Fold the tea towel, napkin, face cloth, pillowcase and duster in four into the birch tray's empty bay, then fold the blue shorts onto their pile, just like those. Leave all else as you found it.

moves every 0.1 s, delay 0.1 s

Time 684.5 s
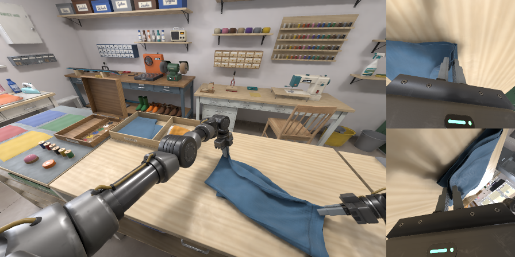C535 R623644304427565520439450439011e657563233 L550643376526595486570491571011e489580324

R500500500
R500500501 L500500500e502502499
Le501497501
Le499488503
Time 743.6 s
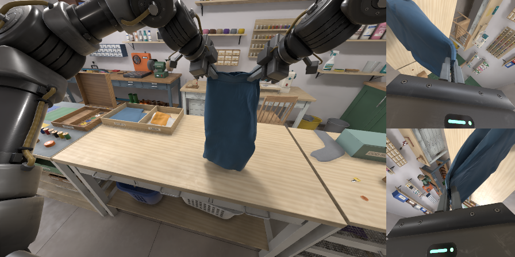C535 R552533367477561576483574435006e612508276 L523533374556561556516426565005e427508323

hold
hold
hold
hold
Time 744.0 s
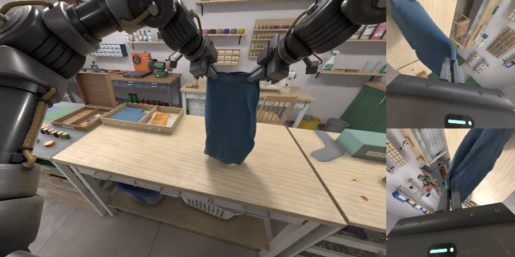C535 R552533367477561576483574435006e612508276 L523533374556561556516426565005e427508323

hold
hold
hold
hold
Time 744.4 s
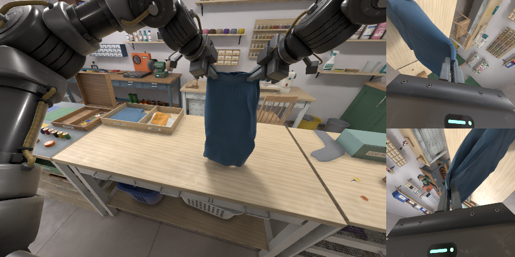C535 R552533367477561576483574435006e612508276 L523533374556561556516426565005e427508323

hold
hold
hold
hold
